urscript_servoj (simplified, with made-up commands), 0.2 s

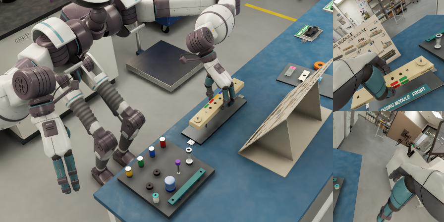R joints 125 74 -54 100 -114 101 -134, 702 -563 296, 0 1 -100, 86 -50 -1, 119, tips 21 -14 152, 30 130 154, 6 130 155. L joints 126 45 -81 118 61 -86 73, 735 90 101, -1 -3 -100, -100 -1 1, 44, tips 23 -25 153, 34 -89 155, 9 -89 154. Torso joints 292. Base. Camera 1399 -837 1116, -53 51 -68, 74 67 -7
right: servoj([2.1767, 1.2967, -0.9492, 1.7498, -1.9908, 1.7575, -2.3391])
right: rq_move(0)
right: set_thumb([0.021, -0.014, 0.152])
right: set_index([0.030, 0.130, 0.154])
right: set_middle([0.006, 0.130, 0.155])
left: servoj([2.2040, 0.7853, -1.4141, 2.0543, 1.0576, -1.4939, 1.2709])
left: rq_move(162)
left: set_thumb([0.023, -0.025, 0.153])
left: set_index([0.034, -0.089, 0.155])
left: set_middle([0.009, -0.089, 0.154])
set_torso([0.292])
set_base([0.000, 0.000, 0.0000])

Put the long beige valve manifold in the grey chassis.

right: servoj([2.1770, 1.2892, -0.9516, 1.7423, -1.9951, 1.7584, -2.3407])
left: servoj([2.1725, 0.7887, -1.4497, 2.0544, 1.0141, -1.4590, 1.2879])
left: rq_move(193)
left: set_thumb([0.026, -0.060, 0.143])
left: set_index([0.032, -0.070, 0.150])
left: set_middle([0.008, -0.073, 0.149])
set_base([0.000, 0.000, 0.0001])
